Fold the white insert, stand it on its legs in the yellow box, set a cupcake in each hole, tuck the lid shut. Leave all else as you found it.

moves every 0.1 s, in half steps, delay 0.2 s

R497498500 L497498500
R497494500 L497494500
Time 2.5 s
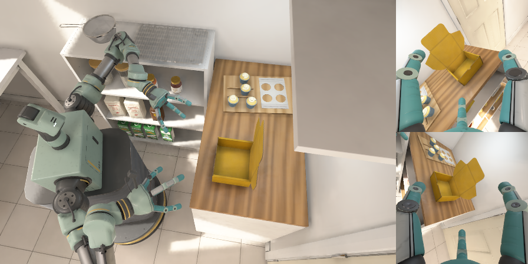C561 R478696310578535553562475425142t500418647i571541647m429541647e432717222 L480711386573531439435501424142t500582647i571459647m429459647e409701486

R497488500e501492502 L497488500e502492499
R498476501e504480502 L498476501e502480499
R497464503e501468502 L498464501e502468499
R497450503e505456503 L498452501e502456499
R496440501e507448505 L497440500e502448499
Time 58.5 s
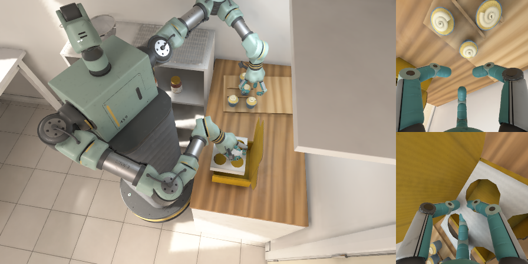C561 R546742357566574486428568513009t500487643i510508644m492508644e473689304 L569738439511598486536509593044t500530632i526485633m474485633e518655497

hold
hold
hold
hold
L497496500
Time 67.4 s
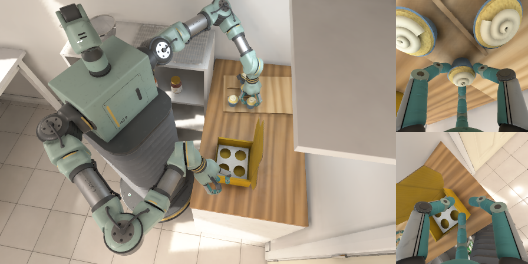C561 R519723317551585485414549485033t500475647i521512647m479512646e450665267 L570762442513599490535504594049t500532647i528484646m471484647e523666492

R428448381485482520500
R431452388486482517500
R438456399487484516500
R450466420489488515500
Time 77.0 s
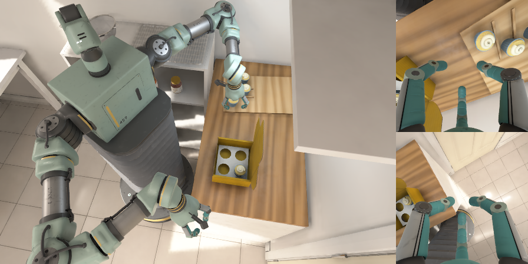C561 R499709282536591479411527462033t500475647i521512647m478512647e420650252 L545741427513599507502492600065t500541647i535480646m465480646e525666490

L505546563509474514500
L501542533507482512500
L500528513
hold
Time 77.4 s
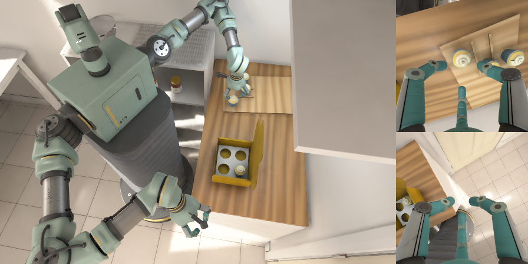C561 R499709282536591479411527462033t500475647i521512647m478512647e420650252 L546746444506599514487487598065t500541647i535480646m465480646e519659496

L496504501
hold
hold
hold
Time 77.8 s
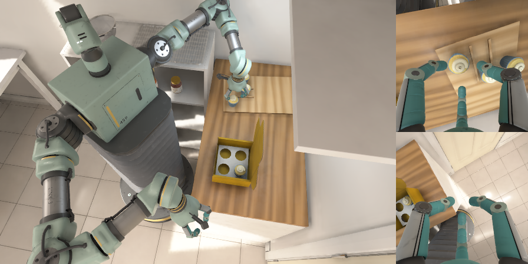C561 R499709282536591479411527462033t500475647i521512647m478512647e420650252 L547750446501599516483484597065t500541647i535480646m465480646e520661495

hold
hold
L499496498
L497496497
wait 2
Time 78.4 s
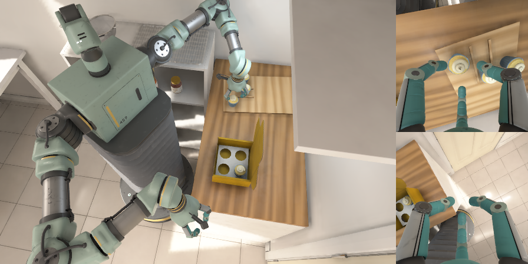C561 R499709282536591479411527462033t500475647i521512647m478512647e420650252 L546750446502599516483484597065t500541647i535480646m465480646e520661495

hold
L499510498
L497524497
L497544497
L496556498
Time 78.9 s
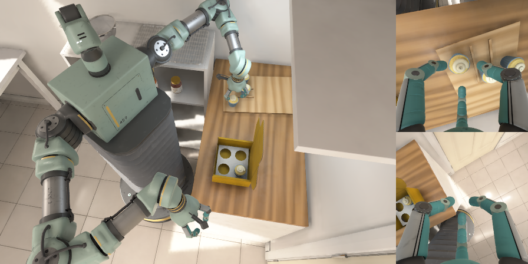C561 R499709282536591479411527462033t500475647i521512647m478512647e420650252 L546750445502599516483484597065t500541647i535480646m465480646e521661494

L496556498
L497548500
L497530500
L496516501
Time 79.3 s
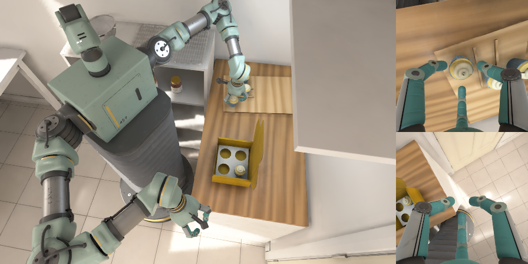C561 R499709282536591479411527462033t500475647i521512647m478512647e420650252 L546758445501599516483484597065t500541647i535480646m465480646e523665492

hold
Lt500495500i497502500m503502500
Lt500494500i496502500m504502500
Lt500494500i496502500m504502500
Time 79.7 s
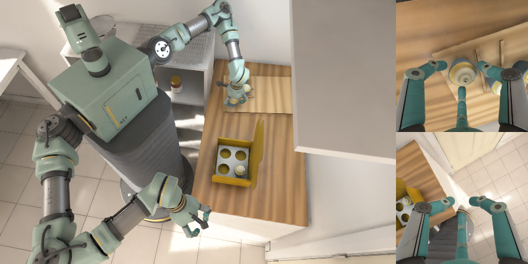C561 R499709282536591479411527462033t500475647i521512647m478512647e420650252 L546762445502599516483484597065t500541647i535480646m465480646e523667491

Lt500494500i496502500m504502500
Lt500494500i496502500m504502500
Lt500497500i496502500m504502500
Lt500497499i498501500m502502500
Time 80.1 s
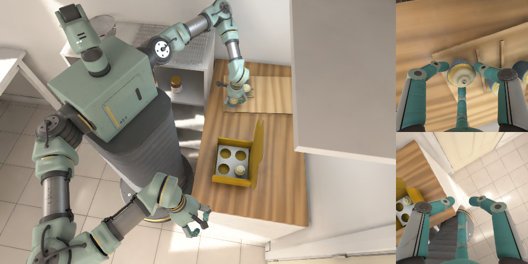C561 R499709282536591479411527462033t500475647i521512647m478512647e420650252 L546762445502599516483484597055t500534647i531482646m469482646e523667491

Lt500494498i495503498m506504498
hold
hold
L497484500i495503499
L497466500
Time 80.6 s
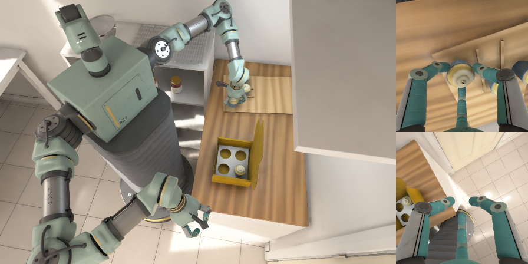C561 R499709282536591479411527462033t500475647i521512647m478512647e420650252 L546762445502599516483484597051t500531647i530483646m470482646e523667491

L499434498
L499406496
L504392473500508500500
L509394448500518500500
